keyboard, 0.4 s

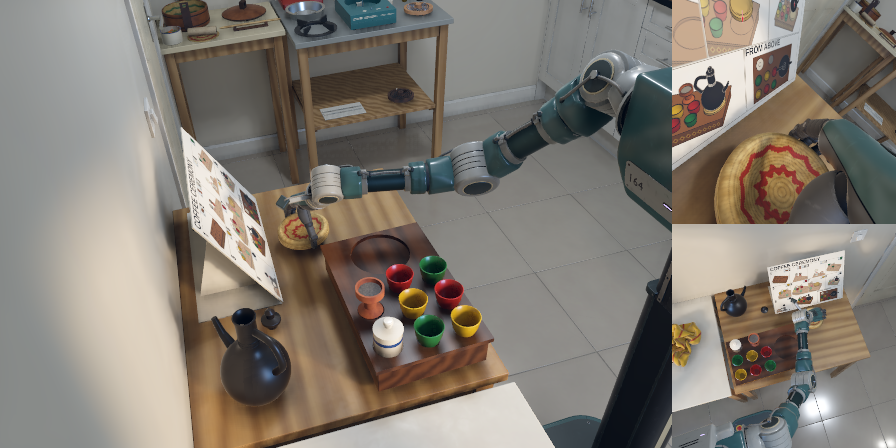R -144 944 1158, -7 100 -1, -49 -2 87, 96, tips 16 -22 117, 22 116 119, 4 116 121, -13 112 119, -28 105 102. Base. Camera 1836, -4 63 78, 100 6 0

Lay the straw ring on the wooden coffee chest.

> d32 r68 s26 q3 thumb -2 -1 0 ring 1 -1 0
